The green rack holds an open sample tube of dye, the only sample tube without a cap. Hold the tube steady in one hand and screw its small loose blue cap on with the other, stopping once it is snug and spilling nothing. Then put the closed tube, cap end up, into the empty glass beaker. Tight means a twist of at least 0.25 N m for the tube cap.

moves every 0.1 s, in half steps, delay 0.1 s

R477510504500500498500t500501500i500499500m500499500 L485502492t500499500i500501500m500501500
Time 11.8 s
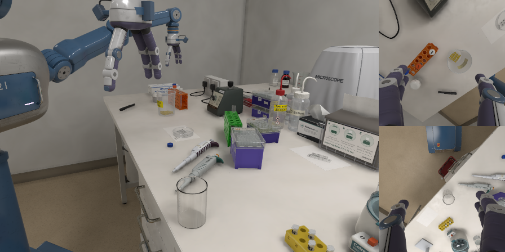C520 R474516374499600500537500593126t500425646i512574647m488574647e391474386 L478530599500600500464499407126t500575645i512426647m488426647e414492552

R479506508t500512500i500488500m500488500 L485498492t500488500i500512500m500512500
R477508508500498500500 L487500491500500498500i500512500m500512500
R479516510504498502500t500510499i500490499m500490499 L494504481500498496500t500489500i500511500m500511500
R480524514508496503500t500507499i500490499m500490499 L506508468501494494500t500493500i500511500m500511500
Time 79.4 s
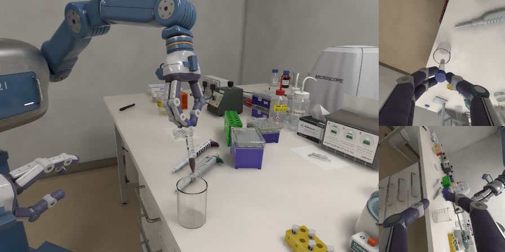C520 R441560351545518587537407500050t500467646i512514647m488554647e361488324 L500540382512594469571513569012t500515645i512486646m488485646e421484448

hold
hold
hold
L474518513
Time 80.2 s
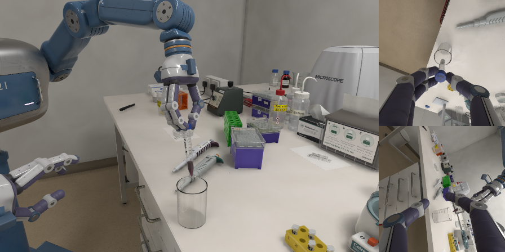C520 R441560351545518587537407500050t500467646i512514647m488554647e361488324 L499544381512594469571513569012t500515645i512486646m488485646e421484447

L479572506
L483580506500500502500
L483580508
L483574508
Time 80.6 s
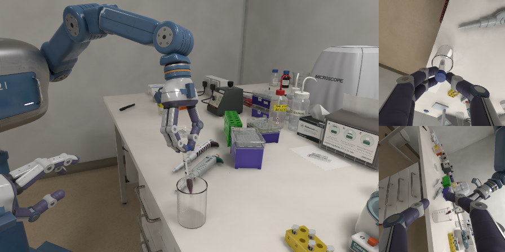C520 R441560351545518587537407500050t500467646i512514647m488554647e361488324 L499556380512594469571514569012t500515645i512486646m488485646e421486446

L485562506502502502500
L483552508
L483538510
L481526510
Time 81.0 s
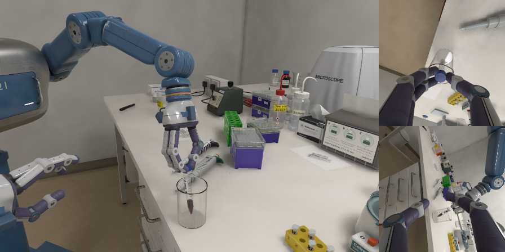C520 R441560351545518587537407500050t500467646i512514647m488554647e361488324 L499567379512594469572513568012t500515645i512486646m488485646e423491444

L481520512
hold
L481514512
hold
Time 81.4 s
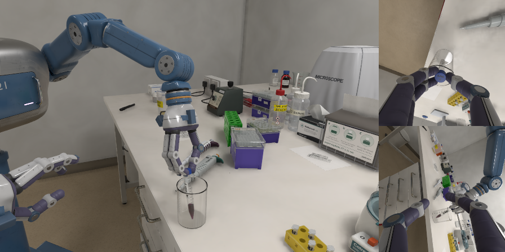C520 R441560351545518587537407500050t500467646i512514647m488554647e361488324 L500568379512594469572513568012t500515645i512486646m488485646e423492444

hold
hold
hold
L478516514
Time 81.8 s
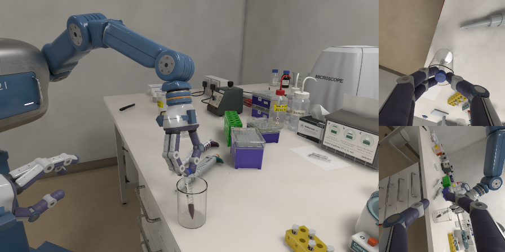C520 R441560351545518587537407500050t500467646i512514647m488554647e361488324 L500568379512594469572513568012t500515645i512486646m488485646e423492444

hold
hold
hold
hold
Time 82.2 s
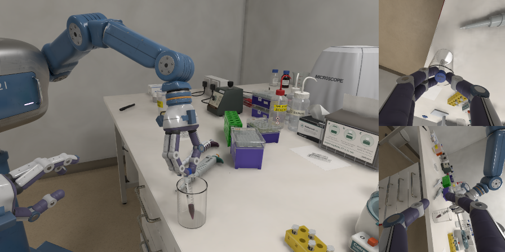C520 R441560351545518587537407500050t500467646i512514647m488554647e361488324 L500568379512594469572513568012t500515645i512486646m488485646e423492444

hold
hold
hold
Lt500489496i500509497m500509497
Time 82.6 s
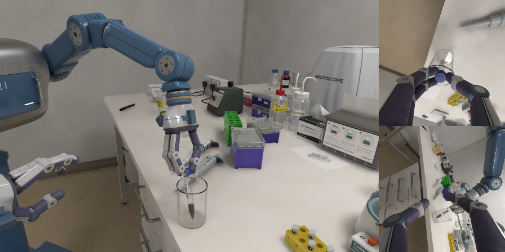C520 R441560351545518587537407500050t500467646i512514647m488554647e361488324 L500568379512594469572513568012t500515645i512486646m488485646e423492444

Lt500495499i500504499m500504499
Lt500501500i500499500m500499500
Lt500503500i500497500m500497500
Lt500504500i500495500m500495500
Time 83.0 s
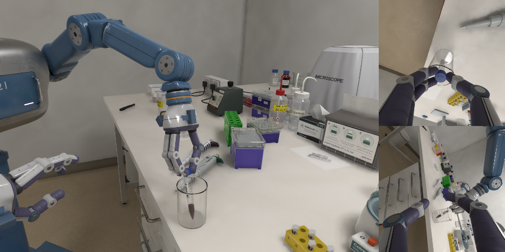C520 R441560351545518587537407500050t500467646i512514647m488554647e361488324 L500568379512594469572513568016t500517646i512484646m488484646e423492444

Lt500510500i500490500m500490500
hold
Lt500506500i500494500m500495500
Li500498500
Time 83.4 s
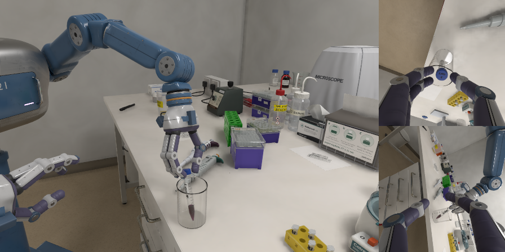C520 R441560351545518587537407500050t500467646i512514647m488554647e361488324 L500569379512594469572513568032t500525646i512476647m488475646e423492444

hold
hold
hold
hold
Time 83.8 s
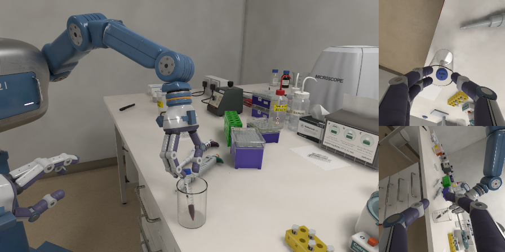C520 R441560351545518587537407500050t500467646i512514647m488554647e361488324 L500569379512594469572513568034t500526646i512475647m488475646e423492444

hold
hold
L478506516
L478498518
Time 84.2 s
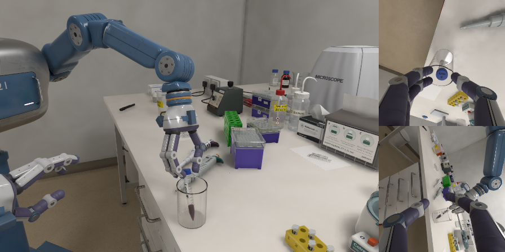C520 R441560351545518587537407500050t500467646i512514647m488554647e361488324 L500568379512594469572513568034t500526646i512475647m488475646e423492444

L478486520
L477472526502500502500
L480460538500500502500
L482450552500500502500
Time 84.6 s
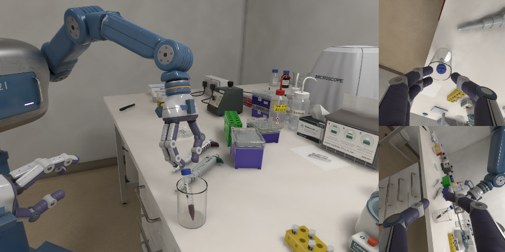C520 R441560351545517587537407500050t500467646i512514647m488554647e361488324 L499560382513594468572513569034t500526646i512475647m488475646e421485446

L487454567
L489462577
L491468578
L496466574500502500500
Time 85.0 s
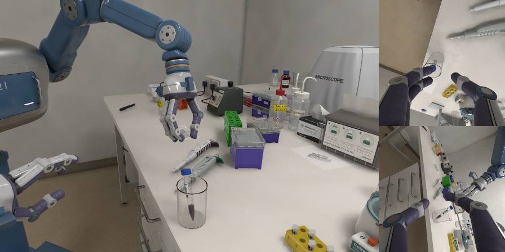C520 R441560351545517587537407500050t500467646i512514647m488554647e361488324 L498552396512594468571514569034t500526646i512475647m488475646e418475452

L497468562
L496474550
R494498497 L496482532
L496492514
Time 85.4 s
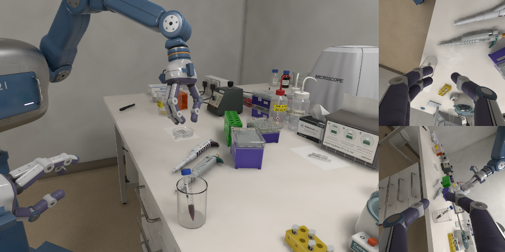C520 R441560351545518587537407500050t500467646i512514647m488554647e361488324 L499546408513594468572514568034t500526646i512475647m488475646e416467461

hold
hold
hold
hold
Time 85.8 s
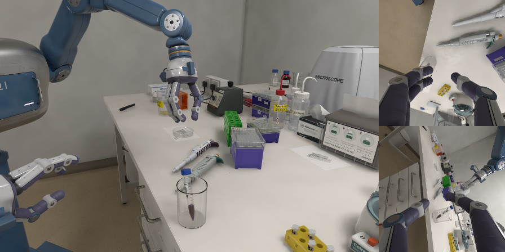C520 R441560351545518587537407500050t500467646i512514647m488554647e361488324 L499546409512594468572513568034t500526646i512475647m488475646e416467462

hold
hold
L494496499
hold
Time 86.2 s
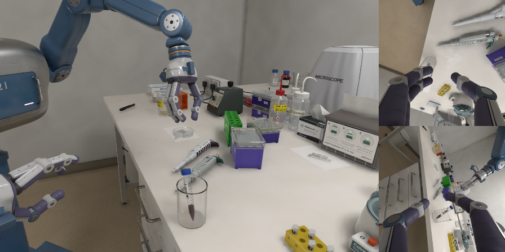C520 R441560351545518587537407500050t500467646i512514647m488554647e361488324 L499546409512594468572513568034t500526646i512475647m488475646e416467462

hold
hold
L496498500
hold
